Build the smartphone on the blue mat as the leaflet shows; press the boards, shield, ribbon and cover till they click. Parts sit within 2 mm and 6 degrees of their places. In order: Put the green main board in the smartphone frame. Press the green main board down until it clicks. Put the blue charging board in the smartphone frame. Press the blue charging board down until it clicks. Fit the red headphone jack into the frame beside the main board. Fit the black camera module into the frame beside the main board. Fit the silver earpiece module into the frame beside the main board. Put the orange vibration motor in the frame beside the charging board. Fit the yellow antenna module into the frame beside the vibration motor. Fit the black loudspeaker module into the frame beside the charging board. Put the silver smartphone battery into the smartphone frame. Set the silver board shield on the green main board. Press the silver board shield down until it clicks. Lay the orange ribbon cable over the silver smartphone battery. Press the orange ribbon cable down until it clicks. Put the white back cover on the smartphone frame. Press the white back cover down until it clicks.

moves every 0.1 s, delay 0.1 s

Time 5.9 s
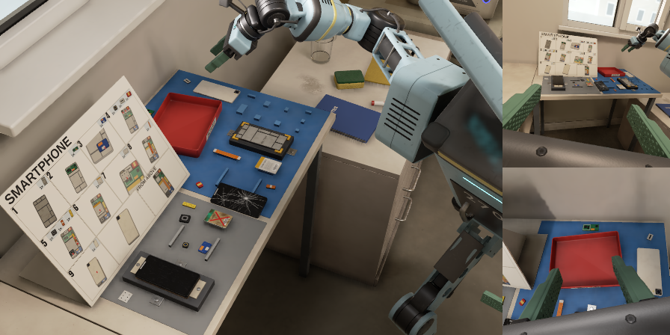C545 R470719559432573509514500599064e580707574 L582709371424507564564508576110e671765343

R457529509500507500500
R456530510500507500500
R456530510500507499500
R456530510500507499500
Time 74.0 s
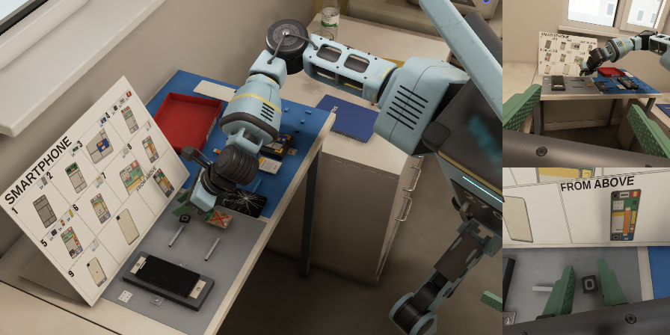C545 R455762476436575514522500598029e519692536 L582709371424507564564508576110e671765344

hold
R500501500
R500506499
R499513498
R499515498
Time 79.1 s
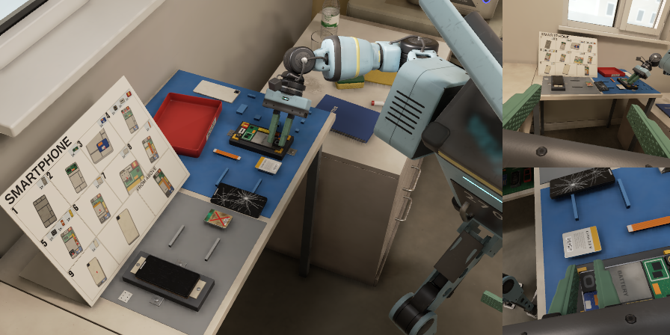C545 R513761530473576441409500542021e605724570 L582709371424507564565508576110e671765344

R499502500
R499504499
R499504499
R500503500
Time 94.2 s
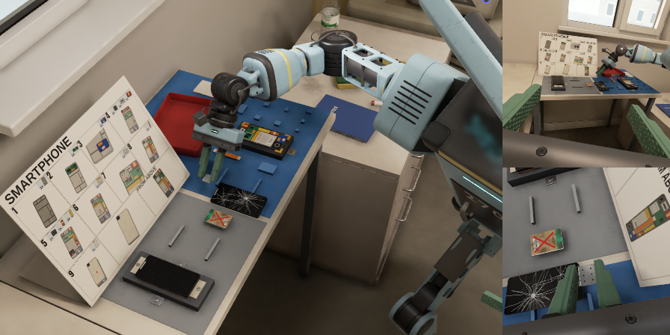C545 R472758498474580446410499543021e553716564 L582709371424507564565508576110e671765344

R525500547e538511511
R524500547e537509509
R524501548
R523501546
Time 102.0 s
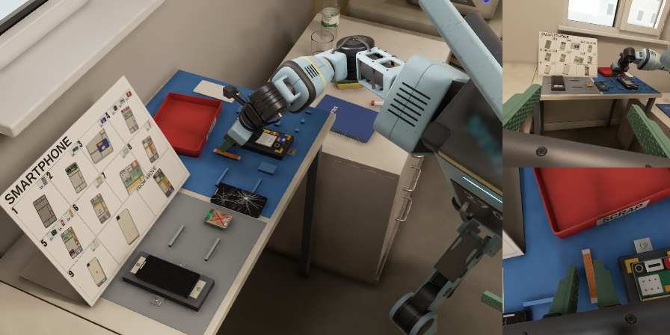C545 R480762529450583523542500591020e565723568 L582709371424507564565508576110e671765343

R500516500
R501513500499501499500
R500509500
R500505500500500500500
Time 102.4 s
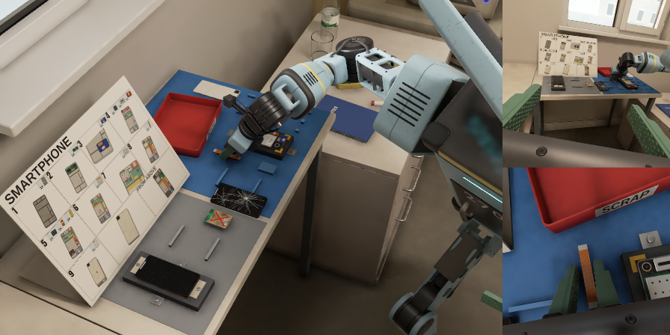C545 R480769529451584523542500591020e565724568 L582709371424507564565508576110e671765343

hold
hold
R500499500
R500495500
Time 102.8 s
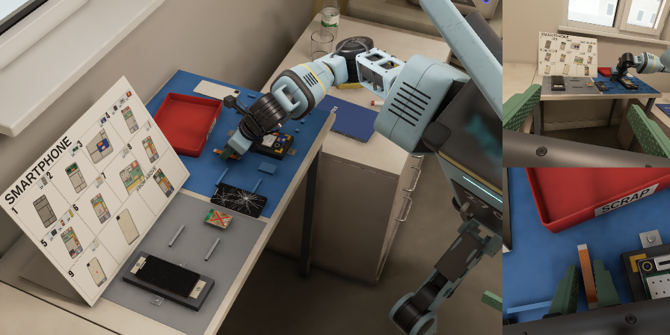C545 R480769529450583524542500591020e565724568 L582709371424507564565508576110e671765343

R499494500
hold
hold
R500500500500500500490
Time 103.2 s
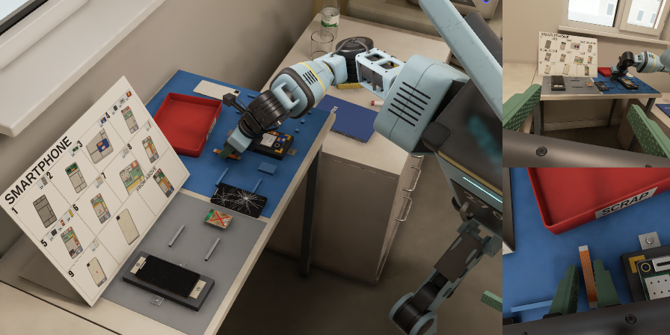C545 R480768529451584523542500591020e565724568 L582709371424507564565508576110e671765343

hold
hold
hold
R500499501
R501492501
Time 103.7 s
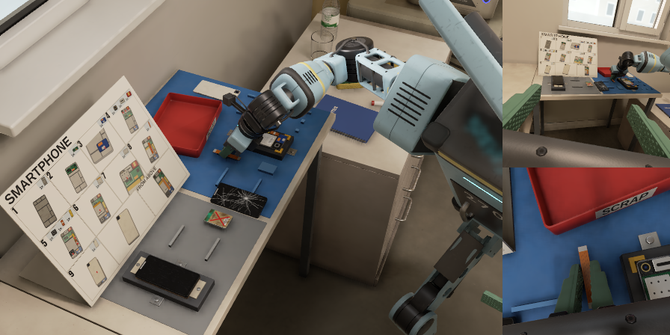C545 R480768529451584523542500591011e565724568 L582709371424507564565508576110e671765343

R502484501
R510478505
R519477511e521502505
R531485517e536505507
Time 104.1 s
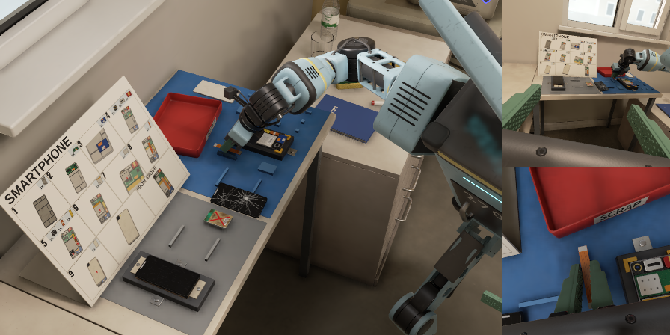C545 R482762530451584523542500591011e567724568 L582709371424507564565508576110e671765343

R537494520e546508506
R538499521e550508504
R533501518
R527504515
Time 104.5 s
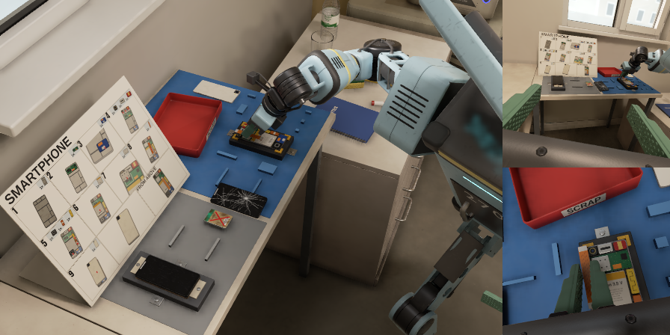C545 R496758538450584523542500591011e585727571 L582709371424507564565508576110e671765344

R521507511
R512509507
R505509503
R501506500
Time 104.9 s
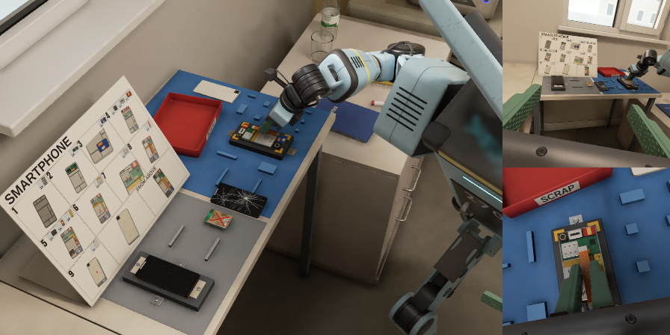C545 R505760543451584523542500591011e598728570 L582709371424507564565508576110e671765344

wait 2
R500500500
hold
R500502500
R500504500
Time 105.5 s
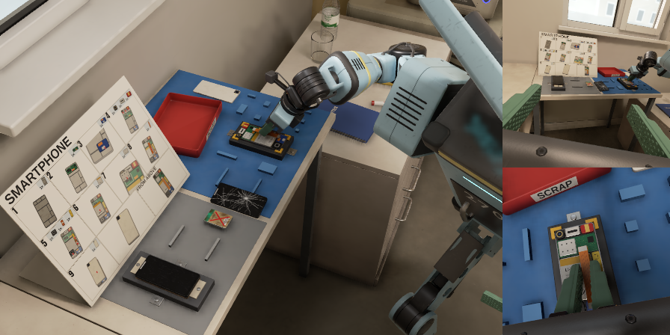C545 R506762544451584523542500591011e599729569 L582709371424507564565508576110e671765344

R500504500
R500503500
hold
R500500500500500500504
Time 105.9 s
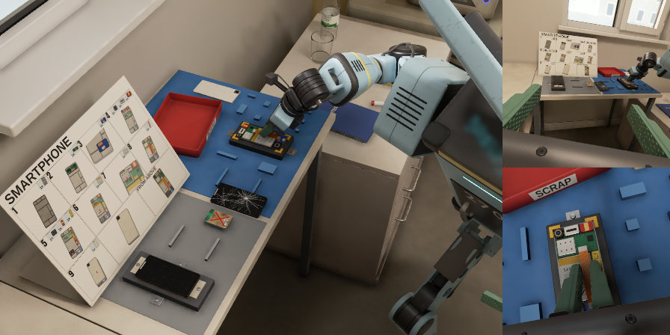C545 R506763544451584523542500591011e599729569 L582709371424507564565508576110e671765344

hold
hold
R500496500
R500493500
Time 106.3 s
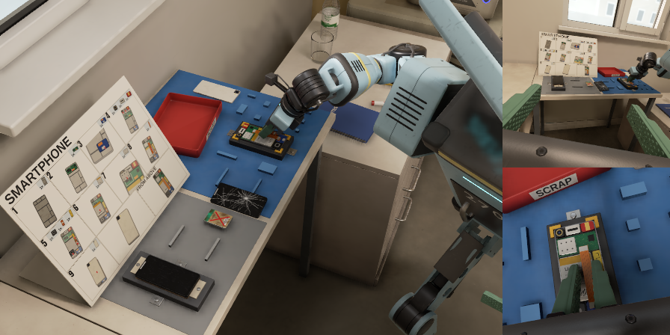C545 R506763543451584523542500591015e599729569 L582709371424507564564508576110e671765344

R500494500
hold
hold
hold
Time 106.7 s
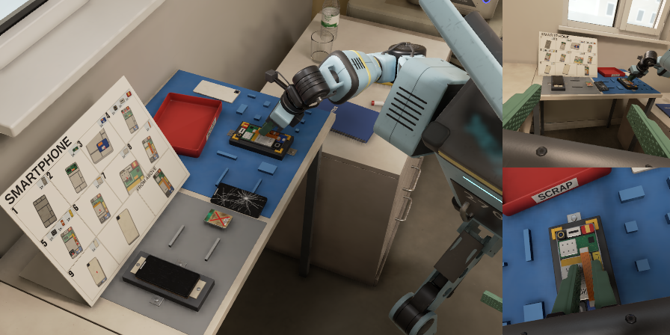C545 R506761543451584523542500591015e599729569 L582709371424507564565508576110e671765344

R500500500500500500484
hold
hold
hold
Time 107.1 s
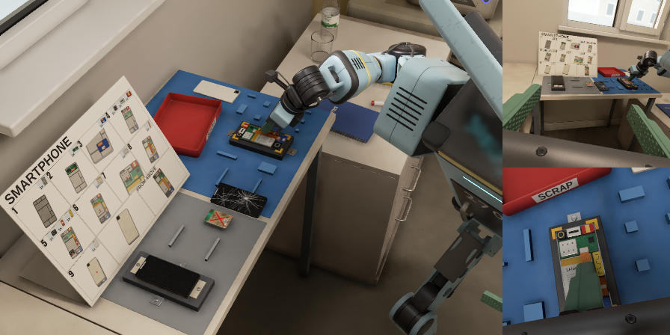C545 R506761543451584523542500591000e599729569 L582709371424507564565508576110e671765344

R500503500
R500507501
R500507501
R500504500
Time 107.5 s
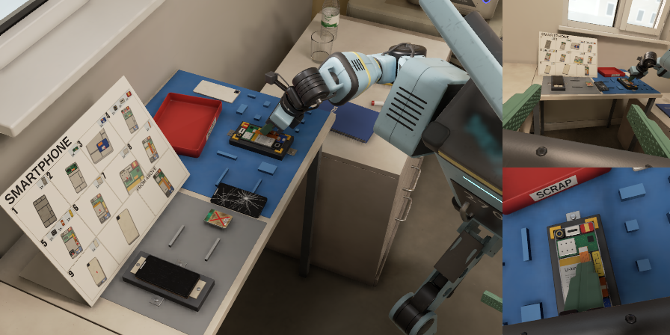C545 R506763544451584523542500591000e599729569 L582709371424507564565508576110e671765344

hold
hold
hold
R500505500
R500508499499500500500
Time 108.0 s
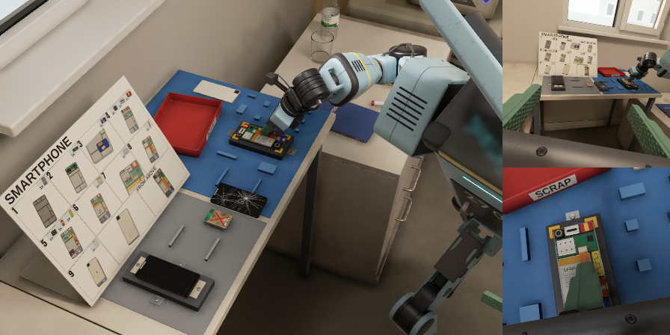C545 R506763544451584523542500591000e599729569 L582709371424507564565508576110e671765344

R500509499
hold
hold
R500511499
R500514499
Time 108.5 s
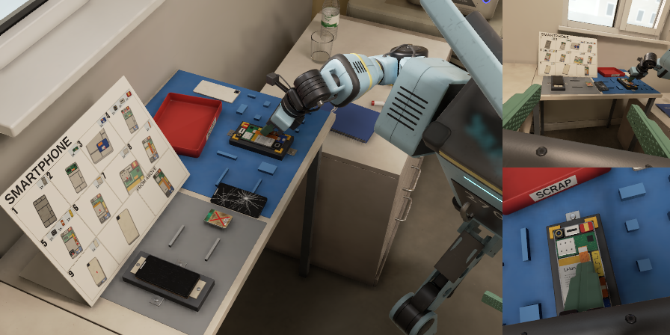C545 R506763544449583524542500591000e600730569 L582709371424507564565508576110e671765344

hold
hold
hold
R501518499
R501521499
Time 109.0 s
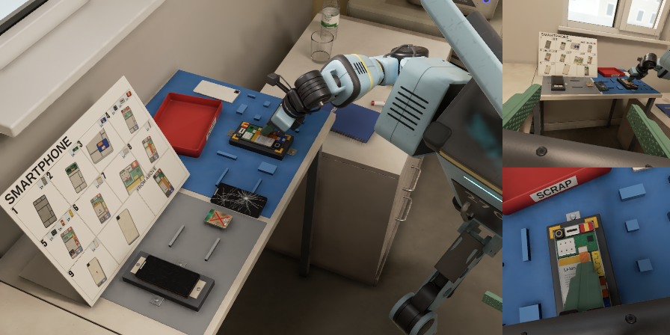C545 R506763544449582524542500591000e600730569 L582709371424506564564508576110e671765344

R501522499
hold
hold
R501524499
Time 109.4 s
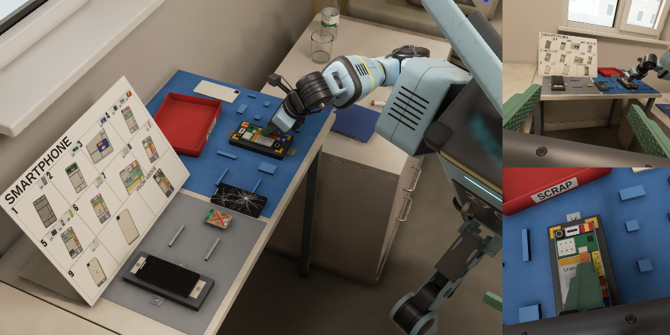C545 R506763544447581525542500591000e601730569 L582709371424506564564508576110e671765344

R501526499
hold
R497503501500500500510
R497503501500500499505
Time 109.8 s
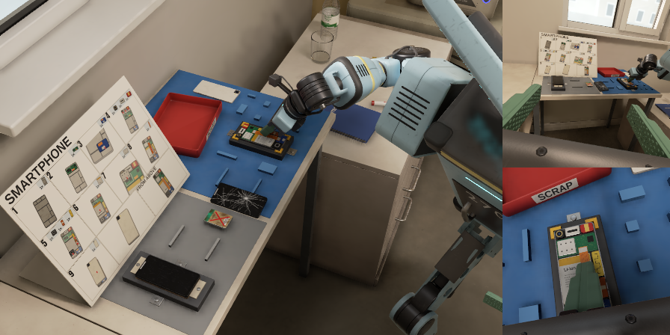C545 R506763544446580525542500591000e601731568 L582709371424506564564508576110e671765344

R497504502
hold
R500504500499500499500
hold
R501502500
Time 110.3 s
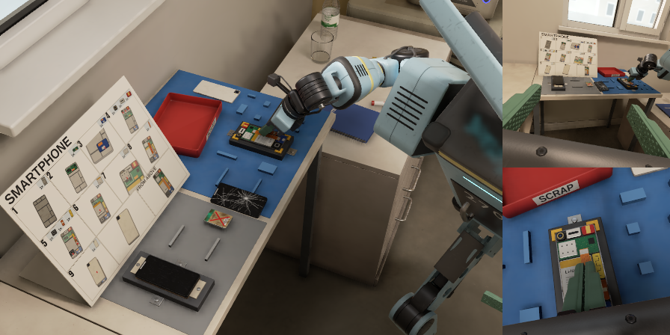C545 R505763544446580525542500591000e601731568 L582709371424507564564508576110e671765343

R503499500499500500500
R510498503
R517498506
R516502505
R510508503
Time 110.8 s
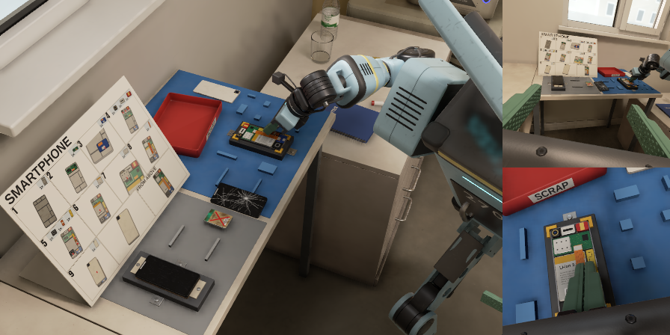C545 R509762545446581525542500591000e606731567 L582709371424507564565508576110e671765344

R504508501
hold
hold
R502502501
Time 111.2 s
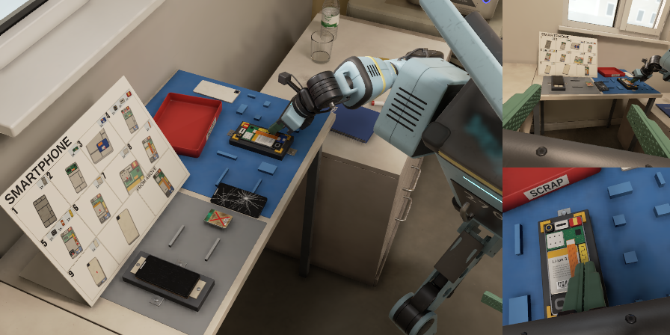C545 R511763546445580525542501591000e610731566 L582709371424507564564508576110e671765344

R501497502499500497540
R497492506499500497540
R491487512499500497540
R482491523498500494540e480485510
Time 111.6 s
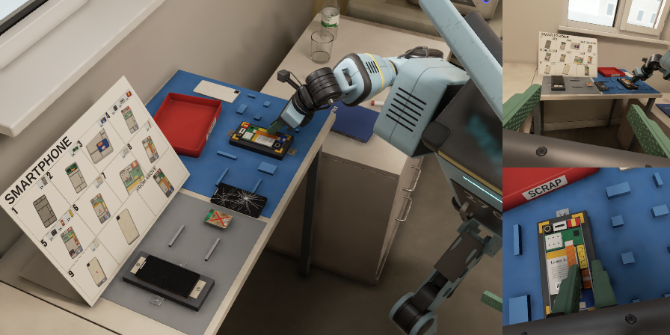C545 R511761547447581524542501591023e609730567 L582709371424507564565508576110e671765344

R474497533496500491531
R470500538496500491500
R469501540496501491500
R470502540496501491500
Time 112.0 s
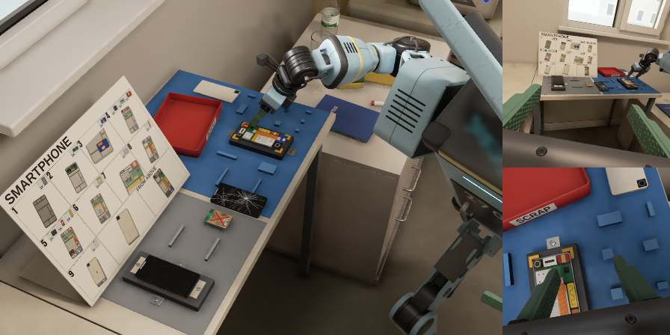C545 R501759559456588520542501591068e598724571 L582709371424507564565508576110e671765344

R470501540496500491500
R469501541496500491500
R470501540497500491500
R471502538497500491500
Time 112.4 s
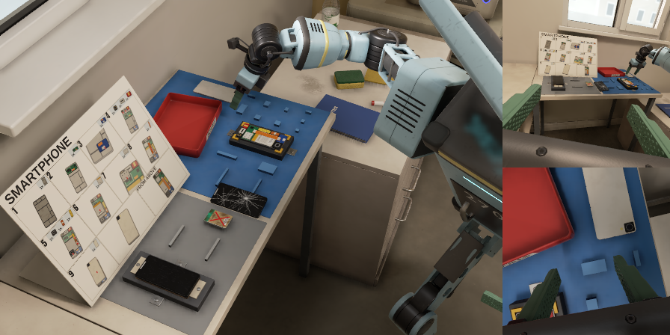C545 R488759576468594513542501591068e582719572 L582709371424507564564508576110e671765344

R473502536497500492500
R476504533498501493500
R479506529498501493500
R486510520499500495500
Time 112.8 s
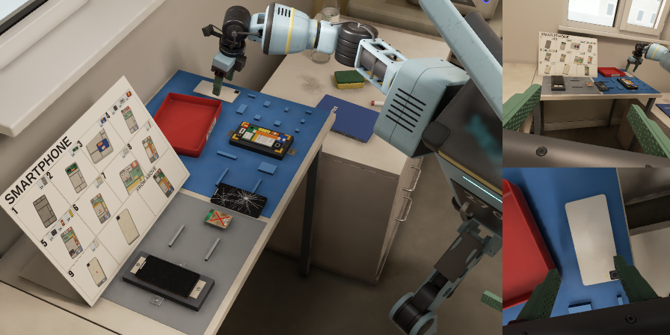C545 R476760591480598508543501590068e562713569 L582709371424507564564508576110e671765344

R493513511500500498500
R498510505
hold
hold
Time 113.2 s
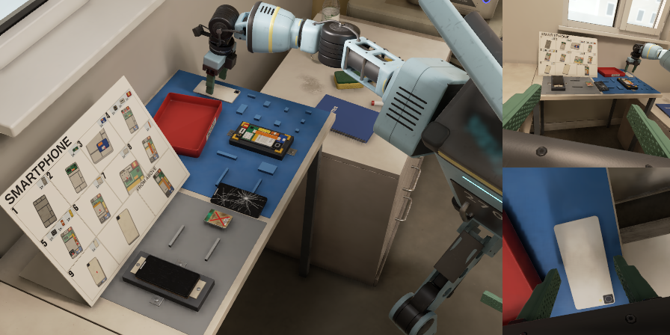C545 R472765596485599506543501590068e553711566 L582709371424507564565508576110e671765344

R500506500
R499511499
R499512499
R500510499
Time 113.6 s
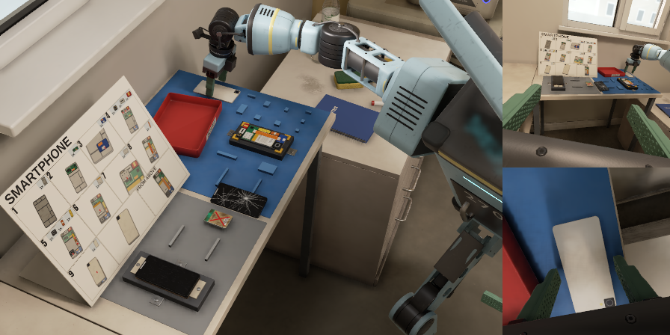C545 R471767596485599507543501590068e553711565 L582709371424507564565508576110e671765344

R501506500
hold
hold
R499500500500500499489
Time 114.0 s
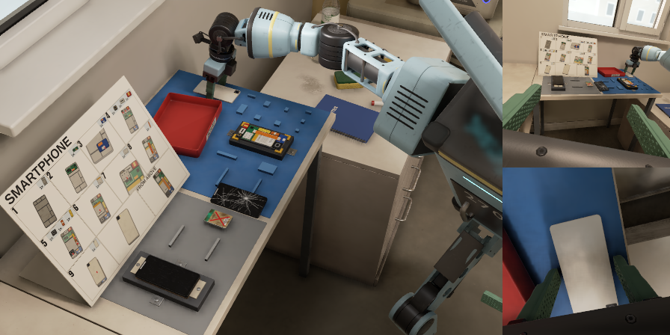C545 R471770596485599507543500590068e553712565 L582709371424507564565508576110e671765344

hold
hold
R501500500
R501499500
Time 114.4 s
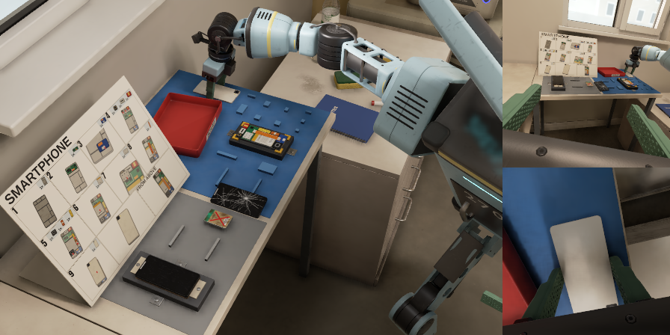C545 R471770596485599507543500590060e552712565 L582709371424507564565508576110e671765344

R500494500500496500500
R500488499500492500500
R500485498500487500500
R501486497500483500500
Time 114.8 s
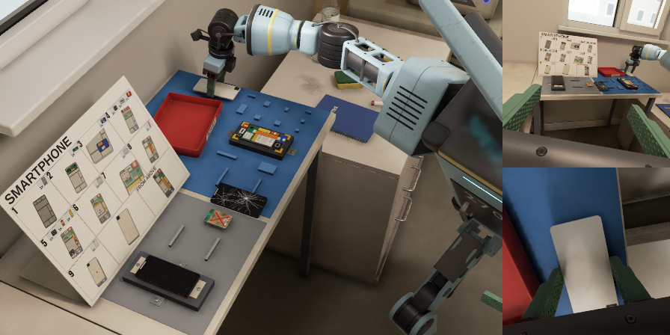C545 R471766596485599506535500594060e552711565 L582709371424507564565508576110e671765344

R502488495500482500500
R503489493500482500500
R504491490500481500500
R505492489500481501500
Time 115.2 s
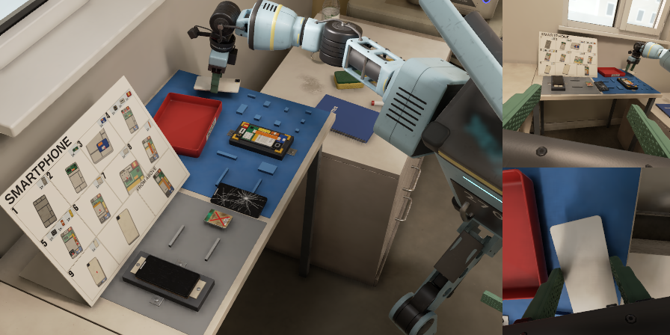C545 R472761593484599501509500600060e554711566 L582709371424507564565508576110e671765344

R506495488499482500500
R506496487499482500500
R506498487500481500500
R507499487500481500500
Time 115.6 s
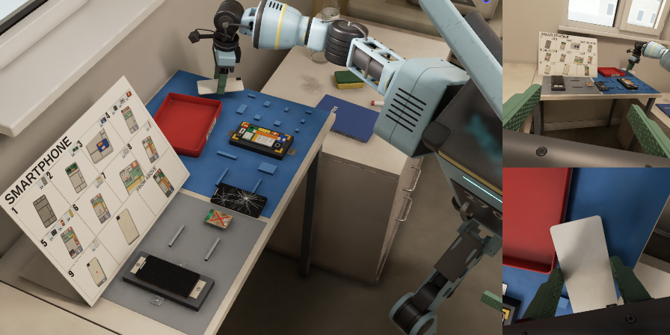C545 R475759588483599496481500598060e558712568 L582709371424507564565508576110e671765344

R507500487499482500500
R507500487499482500500
R507500486500482500500
R507500486500481500500
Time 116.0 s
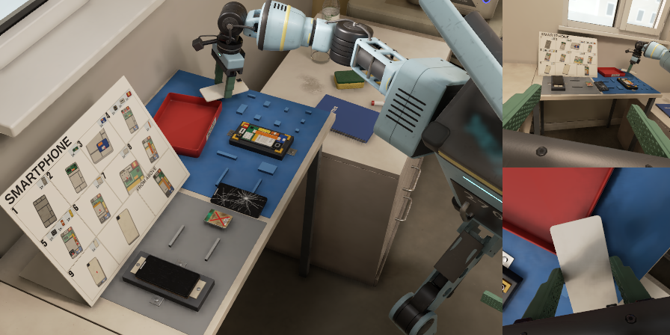C545 R478759582485599492455501589060e561713569 L582709371424507564565508576110e671765344

R508500487499481500500
R507500487499482500500
R508500487500482500500
R508500487500481500500
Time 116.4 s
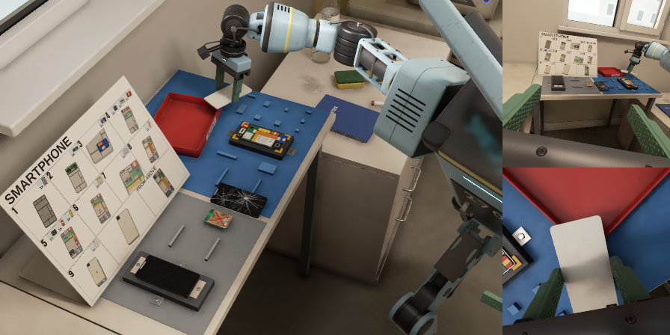C545 R481759577487598488432501573060e564713570 L582709371424507564565508576110e671765344

R508499488500482500500
R507499487499482500500
R507500487499482500500
R508500487500481500500
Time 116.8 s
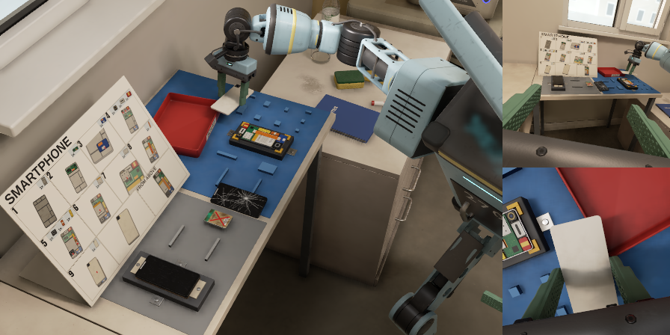C545 R484759571491598485415501552060e566714570 L582709371424507564565508576110e671765344

R508500488500481500500
R508500488500482500500
R508500488500482499500
R508500488499482499500
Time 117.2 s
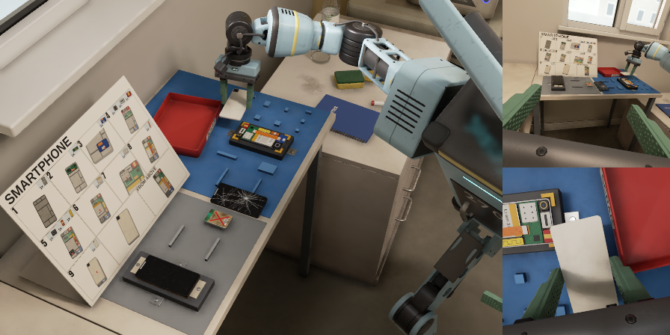C545 R488759566496598483404500527060e567714571 L582709371424507564565508576110e671765344

R508500488499481500500
R509500488500481500500
R508499488500481500500
R508499489500482500500
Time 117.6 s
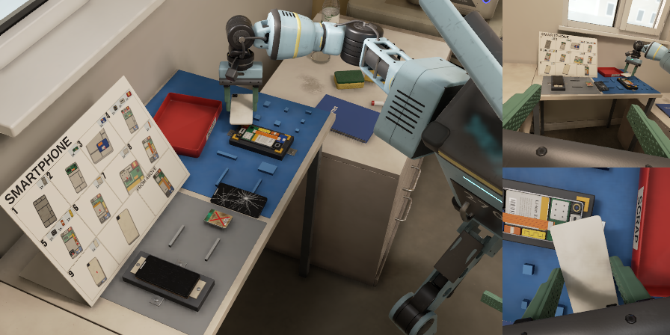C545 R492759561501598482400501499060e568714571 L582709371424507564565508576110e671765344

R508500489500482500500
R508500488499482500500
R508500488499481500500
R508500489500481500500
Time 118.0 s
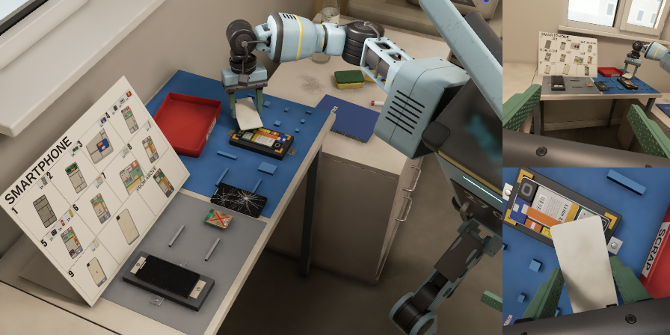C545 R495759556506598483404500472060e569714571 L582709371424507564565508576110e671765344

R508500489500482500500
R508499489500482500500
R508499490499482500500
R508500490499482500500
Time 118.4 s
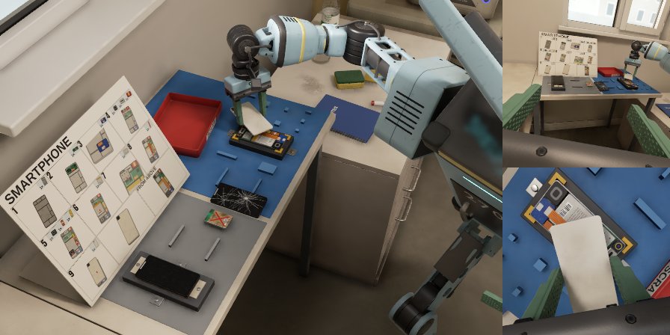C545 R498758551510598485416500446060e569714571 L582709371424507564565508576110e671765344

R508501489500481500500
R507500489500481500500
R507500490500482500500
R507501490500482500500
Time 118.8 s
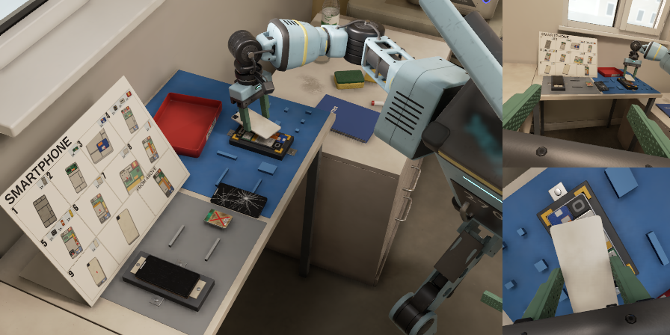C545 R502759546514598488434500425060e569713571 L582709371424507564565508576110e671765344

R507503490500482500500
R507504490500483500500
R505506493499488500500
R503508496499494500500
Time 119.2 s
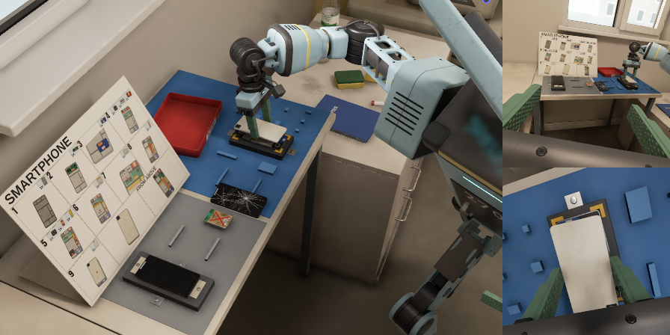C545 R505760542516598492455500411060e569713571 L582709371424507564565508576110e671765344

R501506499
hold
R500500500
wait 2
R500500498501500500500
